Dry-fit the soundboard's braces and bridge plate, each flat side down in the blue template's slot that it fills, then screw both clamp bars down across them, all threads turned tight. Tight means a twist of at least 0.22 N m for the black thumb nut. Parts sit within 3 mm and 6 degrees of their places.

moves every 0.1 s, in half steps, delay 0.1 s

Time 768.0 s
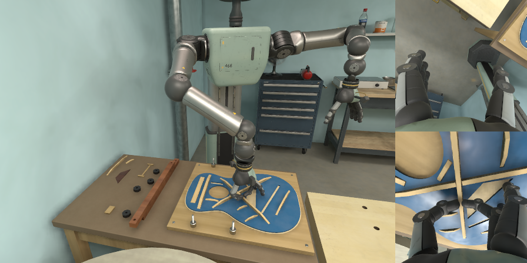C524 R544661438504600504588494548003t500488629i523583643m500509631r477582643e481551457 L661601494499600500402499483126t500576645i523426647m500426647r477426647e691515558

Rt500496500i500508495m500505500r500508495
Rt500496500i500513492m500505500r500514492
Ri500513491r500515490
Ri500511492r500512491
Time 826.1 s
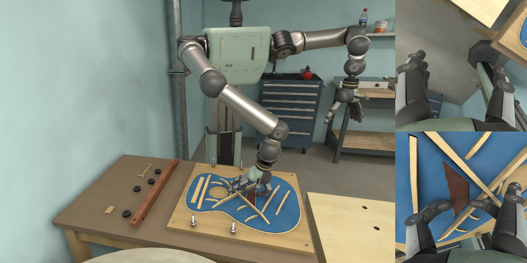C524 R554662444481597515405478522030t500474630i523590639m500522631r477592638e513549460 L661601494499600500402499483126t500576645i523426647m500426647r477426647e691515558

Rt500495499i500509493m500507499r500508493
Ri500507494r500508494
Rt500498500i500505495r500508493
Rt500499500i500504497
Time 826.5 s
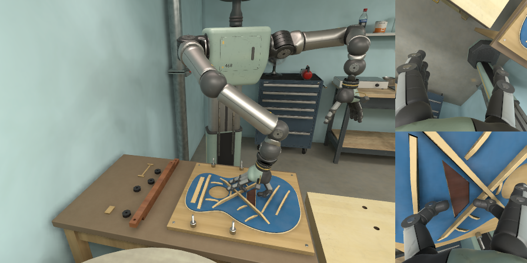C524 R554662444481597515405478522043t500469629i523599633m500529631r477596635e513549460 L661601494499600500402499483126t500576645i523426647m500426647r477426647e691515558

Ri500503498
Ri500504496
hold
Ri500503497
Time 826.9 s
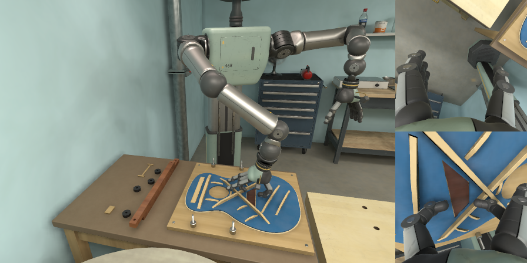C524 R554662444481597515405478522044t500468629i523600632m500530631r477603629e513549460 L661601494499600500402499483126t500576645i523426647m500426647r477426647e691515558

Ri500502498
hold
R496496502498500498500
R496490502495500493500
R496482501491500489500i500503498
